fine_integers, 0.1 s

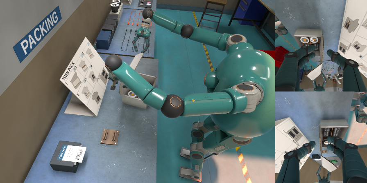R 636 -154 227, 4 47 -88, -100 -1 -5, 30, tips 0 -24 146, 12 23 147, -12 23 147. L 632 209 233, 6 -46 -89, 100 0 6, 30, tips 0 24 145, 12 -23 146, -12 -23 147. Base. Camera 355 892 901, 18 -69 -70, -95 -30 5
63622,-15365,22682,-19472,19116,4426,2972,0,-2386,14564,1152,2315,14683,-1151,2276,14651,63164,20927,23256,19471,19196,-4076,2997,0,2407,14545,1151,-2284,14626,-1152,-2315,14701,0,0,0

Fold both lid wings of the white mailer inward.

64133,-14561,20728,-19522,19307,4637,2951,0,-2308,14559,1151,2300,14615,-1152,2258,14643,64011,19940,21299,19507,19355,-4329,2963,0,2329,14540,1151,-2208,14615,-1151,-2282,14693,9,3,0
